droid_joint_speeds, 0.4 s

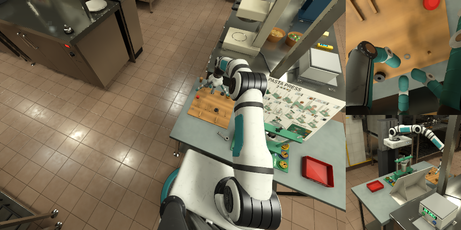R joints -18 69 56 0 55 6, 725 214 66, 0 -1 -100, 98 20 -1, 26, tips 0 -21 133, 112 -36 130, 13 17 132, -12 18 132, -112 -37 130. Torso joints 722. Base. Camera 3 215 889, 43 19 -88, 41 -91 0

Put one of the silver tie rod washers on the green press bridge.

[0.01, 0.26, -0.33, 0.03, 0.07, -0.04, 0.84, 0.000, 0.000, 0.000, 0.000, 0.000, 0.000, 0.000, 0.000, 0.000, 0.000, -0.003, 0.000, 0.000, 0.000, 0.000, 0.000, 0.000, 0.000, 0.000]
